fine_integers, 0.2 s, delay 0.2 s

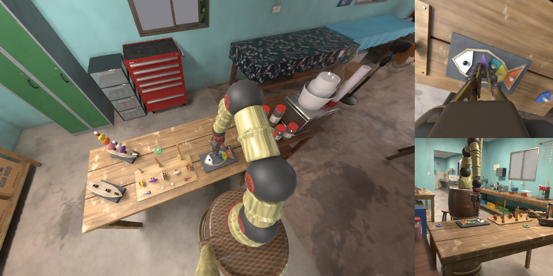R 510 -3 95, 0 0 -100, 49 -87 0, 11. Base. Camera 47 175 1025, 54 -13 -83, -23 -97 0
51009,-290,9511,-30364,-7947,-58,1120,0,0,0

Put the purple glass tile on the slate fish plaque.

47516,-3074,7312,-27985,-14280,-34,39,-3,-1,1
